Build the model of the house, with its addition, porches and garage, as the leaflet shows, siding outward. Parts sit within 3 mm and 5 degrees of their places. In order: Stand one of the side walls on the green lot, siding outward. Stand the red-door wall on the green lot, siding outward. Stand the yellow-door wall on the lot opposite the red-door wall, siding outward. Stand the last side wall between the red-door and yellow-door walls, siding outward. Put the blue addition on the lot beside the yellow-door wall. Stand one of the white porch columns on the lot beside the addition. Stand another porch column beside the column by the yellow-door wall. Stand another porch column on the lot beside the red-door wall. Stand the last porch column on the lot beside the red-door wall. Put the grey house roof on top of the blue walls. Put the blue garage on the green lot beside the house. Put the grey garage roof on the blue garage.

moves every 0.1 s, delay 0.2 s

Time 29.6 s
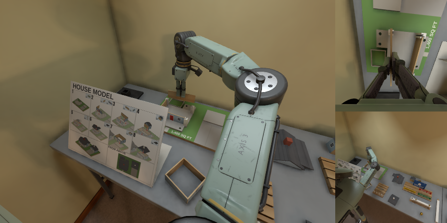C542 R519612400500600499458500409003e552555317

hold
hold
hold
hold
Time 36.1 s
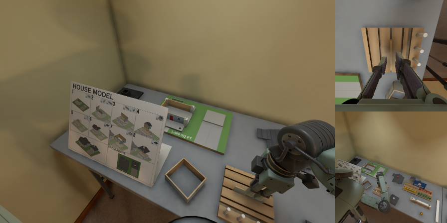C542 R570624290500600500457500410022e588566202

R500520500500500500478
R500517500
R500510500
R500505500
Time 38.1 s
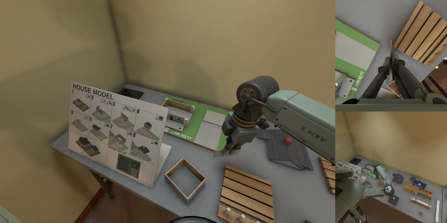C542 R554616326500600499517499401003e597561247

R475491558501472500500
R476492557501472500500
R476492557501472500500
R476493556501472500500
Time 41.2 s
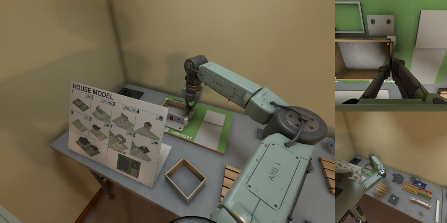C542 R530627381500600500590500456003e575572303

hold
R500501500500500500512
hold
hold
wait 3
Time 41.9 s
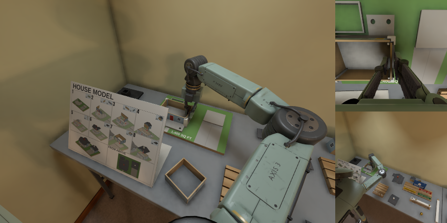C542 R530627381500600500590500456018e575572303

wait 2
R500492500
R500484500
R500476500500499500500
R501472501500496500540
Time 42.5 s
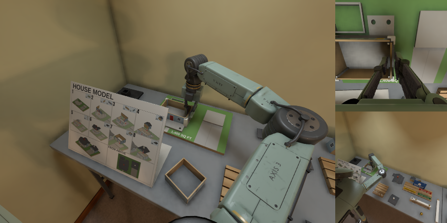C542 R530625381500600500590500456018e575571303

R503474503500488500540
R504481504500478500540
R505489507500466500540
R507494508500458500540
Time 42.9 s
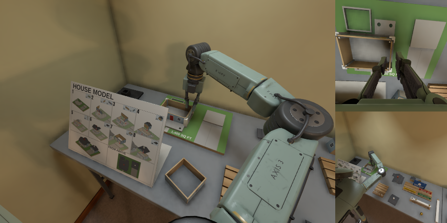C542 R531615382500600500595500467027e574566303

R508496510500453500540
R509496510500452500540
R508496509500452500538
R508497509500455500500
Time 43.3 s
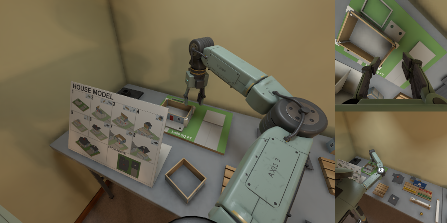C542 R534611386500600500594500535066e572567306

R506497508500462500500
R505498506500470500500
R503498504501478500500
R502499502501487500500
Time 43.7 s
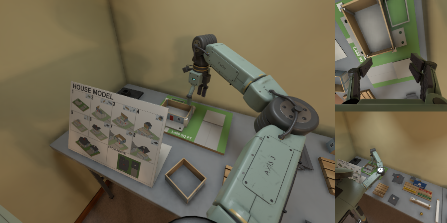C542 R537610389500600499561501580095e570567307

R501500501500494499500
hold
R500500500500500500500
hold
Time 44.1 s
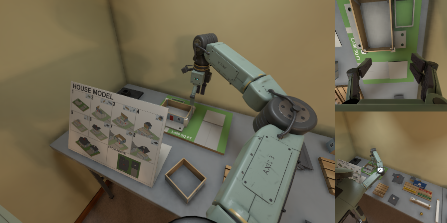C542 R538610390500600500550500587095e570567308

hold
B500497499
B501493497
B503488494
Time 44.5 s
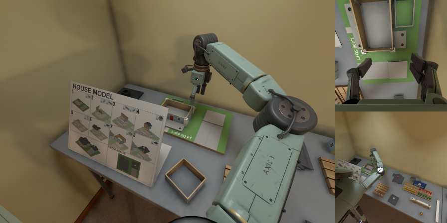C542 R538610390500600500550500586095e570567308

B504483491
B504478489
B505473487
B506470485
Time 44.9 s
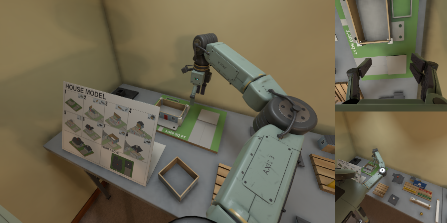C542 R538610390500600500550500586095e569567308

B507467483
B507463482
B508460480
B508458479
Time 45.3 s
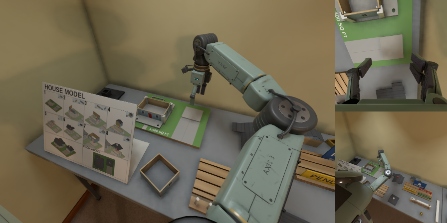C542 R538610390500600500550500586095e568567308

B508456478
B508455478
B508455477
B509455477
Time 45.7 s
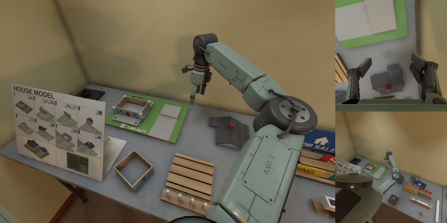C542 R538610390500600500550500586095e567567309

B509456478
B508458479
B507460480
B507463481
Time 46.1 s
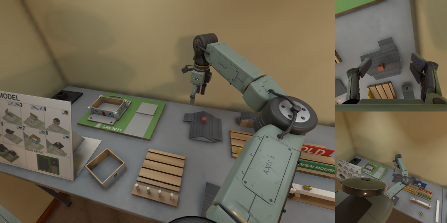C542 R538610390500600500550500586095e567567309

B507466483
B506469484
B505472486
B505476488
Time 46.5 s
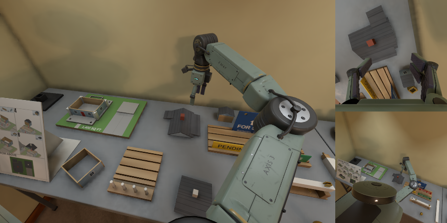C542 R538610390500600500550500586095e568567308

B504481491
B503486493
B502491496
hold
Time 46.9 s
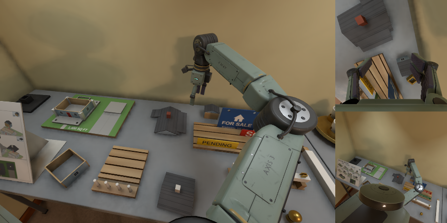C542 R538610390500600500550500586095e569567308

hold
hold
hold
hold
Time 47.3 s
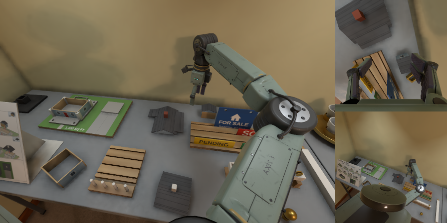C542 R538610390500600500550500586095e570567308

hold
hold
R502498500500495500500
R504496501500489500500
R508492502500480500500
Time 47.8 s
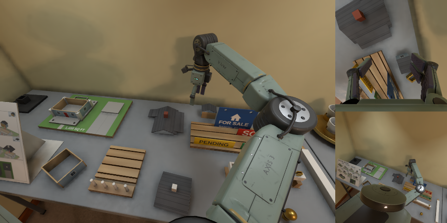C542 R538610390500600500548500588095e570567308

R512488503500471500500
R515485503500463500500e498485497
R516483503500458500500e497484498
R518481503500455500500
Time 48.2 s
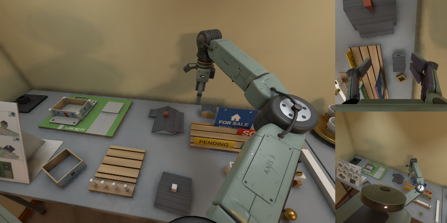C542 R542606391500600500519500598095e570566308

R517482504500455500500
R518482504500454500500
R518482503500454500500
R517483503501457500500
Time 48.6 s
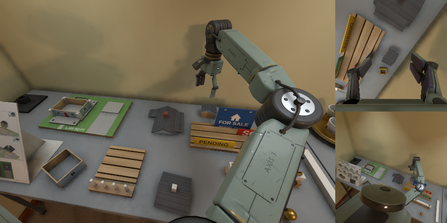C542 R550597392500600499448500585095e568561307

R515486503501460500500
R513494503500465499500
R510505503500472499500
R508522502500479500500
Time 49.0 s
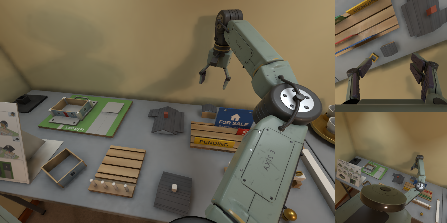C542 R556592393500600500410500543095e566559308

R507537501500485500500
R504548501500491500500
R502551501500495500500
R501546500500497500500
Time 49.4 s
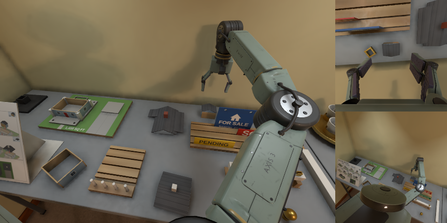C542 R559603394500600500402500521095e569563308

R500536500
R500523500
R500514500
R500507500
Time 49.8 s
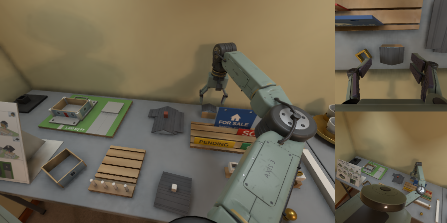C542 R559620394500600500402500518095e573573306

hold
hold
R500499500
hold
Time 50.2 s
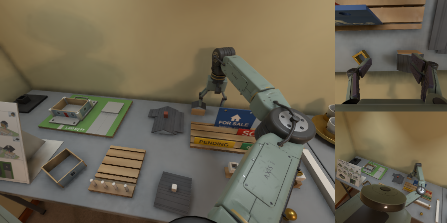C542 R559623394500600500402500518095e573575306

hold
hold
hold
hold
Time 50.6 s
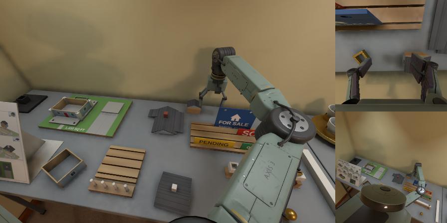C542 R559623394500600500402500518095e573575306

hold
R493500499
R483500500
R469500504
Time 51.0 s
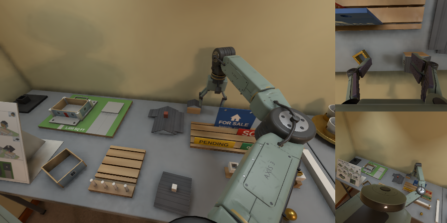C542 R559623394500600500402500518095e573575306

R460500509
R463500517500499500500
R474500523
R485500521
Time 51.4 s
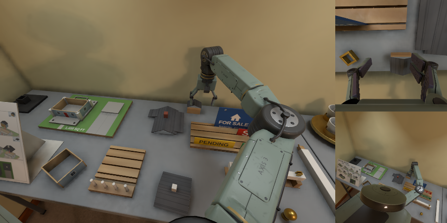C542 R546623397500600500402500518095e570575309

R493500514
R498500507
R500500503
hold
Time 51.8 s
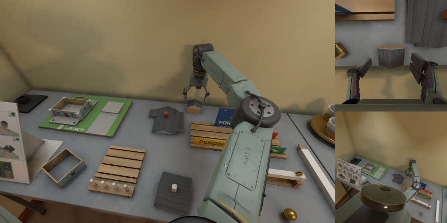C542 R540623404500600499401500517095e560574317

hold
hold
hold
hold
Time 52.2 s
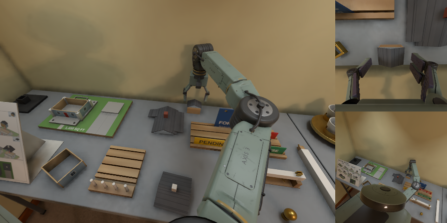C542 R540623405500600500401500517095e560574317

hold
R500507500
R500514500
R501521500
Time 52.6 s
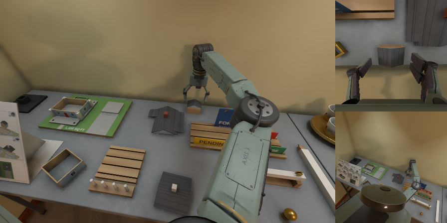C542 R540624405500600500401500517095e560575317

R500524500500500500460
R500521500500500500460
R499514500500500500460
R500507500501500500460
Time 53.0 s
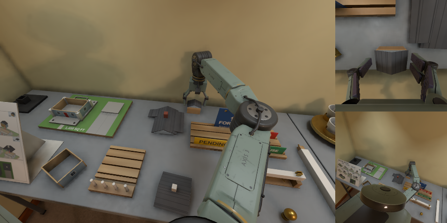C542 R540633405500600500401500517090e561579317

R500502500501500500460
R501501500500500500490
R500501500500500500490
R500501500500500500490
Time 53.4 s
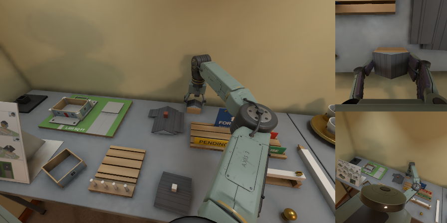C542 R540634405500600500401500517079e561580317

hold
hold
hold
R500495500
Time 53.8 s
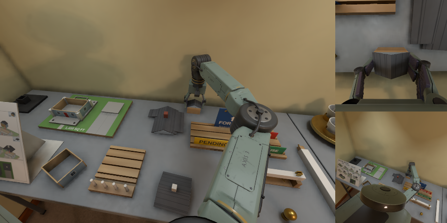C542 R540634405500600500401500517078e561580317

R499488499
R494475498
R487465495
R478457492
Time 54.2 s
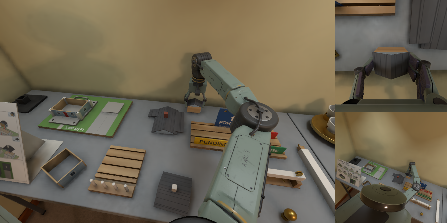C542 R540631404500600500401500517078e561579317

R471455489
R468458488
R470463488
R474469490
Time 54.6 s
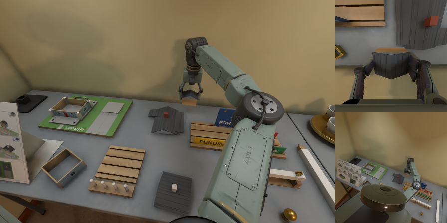C542 R530614401500600501401500517078e560570316

R481476492
R488484495
R493491497
R496495499
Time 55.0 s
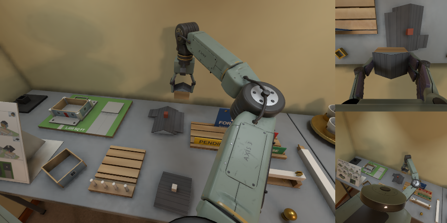C542 R520601397500600500401500517078e556563317

hold
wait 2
B500501500
B499503500
B498506500
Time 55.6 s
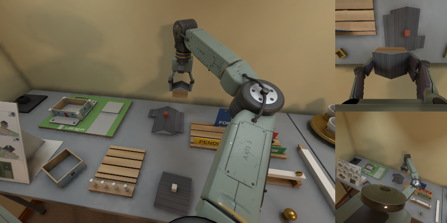C542 R519600396500600500401500517078e556562317

B497510500
B496514500
B496517500
B495520500
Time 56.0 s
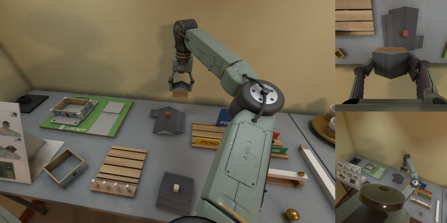C542 R519600396500600500401500517078e556562317

B494523500
B492526500
B492529500
B491531500
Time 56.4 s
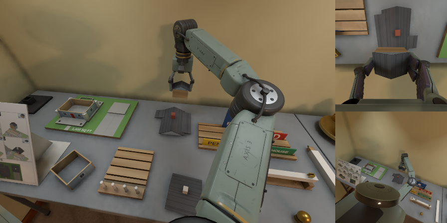C542 R519600396500600500401500517078e556562317

B491534500
B490536501
B490538501
B489540500
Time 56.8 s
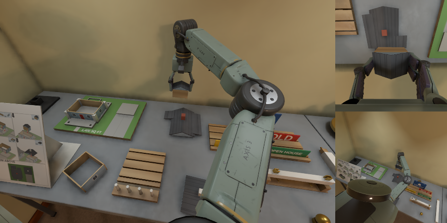C542 R519600396500600500401500517078e556562317

B488543500
B488544500
B488545500
B488545500
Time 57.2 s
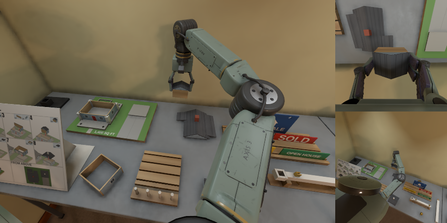C542 R519600396500600500401500517078e556562317

B487546500
B487546500
B487546501
B487546501
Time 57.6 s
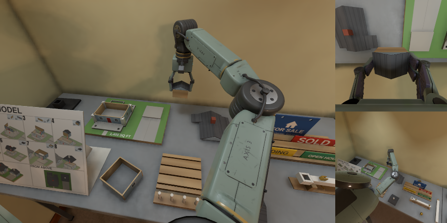C542 R519600396500600500401500517078e556562317

B487547500
B487546500
B488545500
B488544500
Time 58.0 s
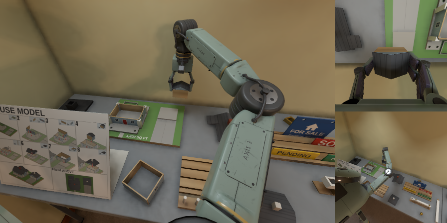C542 R519600396500600500401500517078e554562317

B488542500
B488541500
B489539500
B490538500
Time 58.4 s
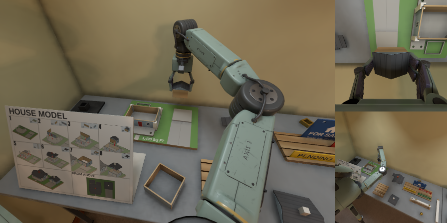C542 R519600396500600500401500517078e554562317

B491535501
B491533501
B492530500
B493527500
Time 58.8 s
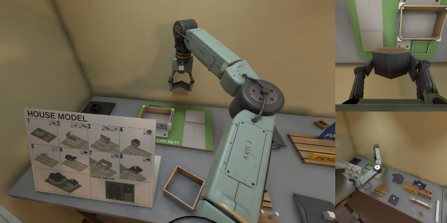C542 R519600396500600500401500517078e556562317

B493523500
B494521500
B495518500
B496515500
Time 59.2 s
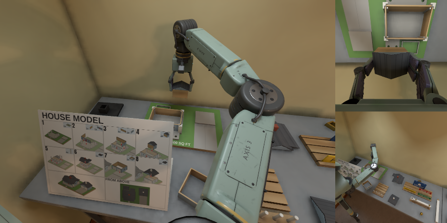C542 R519600396500600500401500517078e556562317

B497511500
B498507500
B499504500
hold
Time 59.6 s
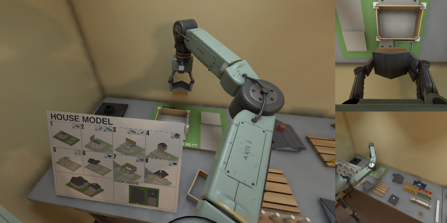C542 R519600396500600500401500517078e556562317

hold
hold
R497504501
R492510502
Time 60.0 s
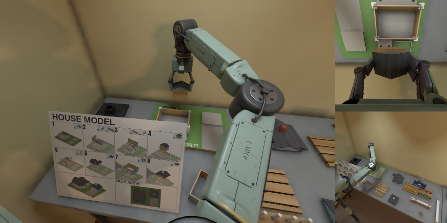C542 R519600396500600500401500517078e556562317

R484520503
R478529504500501500500
R475536505
R476538505
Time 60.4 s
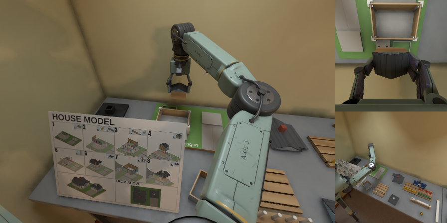C542 R514606397500600500401500517078e554566319

R483534503
R489529502
R495521501
R498512500
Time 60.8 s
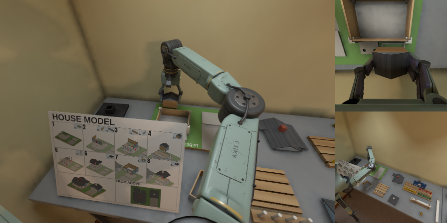C542 R506619399500600500402500518078e551571322

R500505500
hold
hold
hold
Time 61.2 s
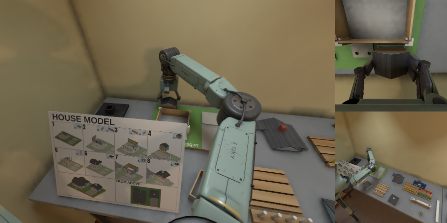C542 R505626399500600500402500518078e551575322

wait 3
R500502500
R500504500
R500506500
R500506500
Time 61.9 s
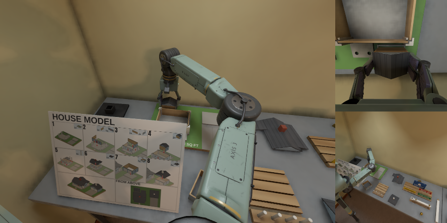C542 R505626399500600500402500518078e551575322

R500507499
R500506499
R501505500
R500501500
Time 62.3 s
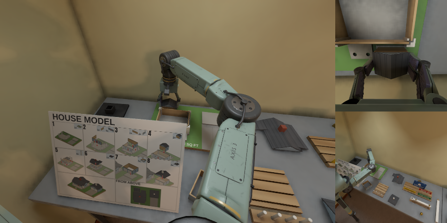C542 R505629399500600500402500518078e552576322

R500500500
hold
hold
R500500500500500500516
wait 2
